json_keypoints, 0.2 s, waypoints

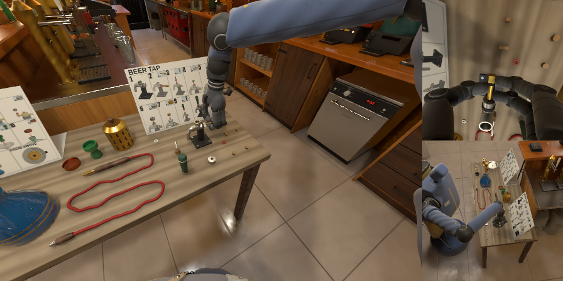R 694 24 82, 0 11 -99, -83 -55 -6, 8, tips 0 -19 159, 15 14 160, -15 10 160. Head 2 45. Camera 137 0 538, 71 3 -71, 4 -100 0
{"arm": {"points": [694.1, 11.2, 201.5, 705.4, 31.8, 83.0, 681.7, 16.2, 81.4], "thumb": [0.0, -19.0, 158.6], "index": [15.2, 13.6, 160.2], "middle": [-15.2, 10.2, 159.5]}, "head": [0.038, 0.781]}

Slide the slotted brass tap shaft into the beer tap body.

{"arm": {"points": [694.1, 11.3, 201.0, 708.5, 34.0, 82.7, 678.5, 14.2, 80.7], "thumb": [0.0, -22.7, 158.6], "index": [15.2, 18.1, 160.2], "middle": [-15.2, 16.3, 159.5]}}
